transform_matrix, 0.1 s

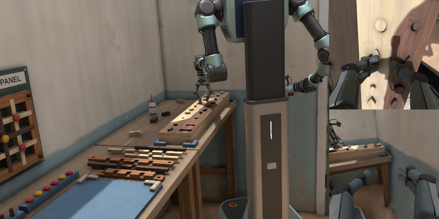R 333 -215 75, 65 73 -21, 75 -67 0, 58, tips 0 -38 146, 12 37 147, -12 37 147. L 288 231 87, 1 1 -100, -41 -91 -1, 24, tips 0 21 145, 12 -20 146, -12 -20 146. Base. Camera -1713 639 534, 97 -8 -23, -10 -99 -9
right matrix: 0.141 0.746 0.651 0.333 0.154 -0.666 0.730 -0.215 0.978 -0.002 -0.209 0.075; gripper: 0.058; thumb: 0.000 -0.038 0.146; index: 0.012 0.037 0.147; middle: -0.012 0.037 0.147
left matrix: 0.911 -0.413 0.009 0.288 -0.413 -0.911 0.009 0.231 0.004 -0.012 -1.000 0.087; gripper: 0.024; thumb: 0.000 0.021 0.145; index: 0.012 -0.020 0.146; middle: -0.012 -0.020 0.146
base: 0.000 0.000 0.000

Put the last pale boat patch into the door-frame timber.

left matrix: 0.911 -0.413 0.005 0.288 -0.413 -0.911 0.007 0.230 0.001 -0.008 -1.000 0.084; gripper: 0.027; thumb: 0.000 0.022 0.145; index: 0.012 -0.021 0.147; middle: -0.012 -0.021 0.147
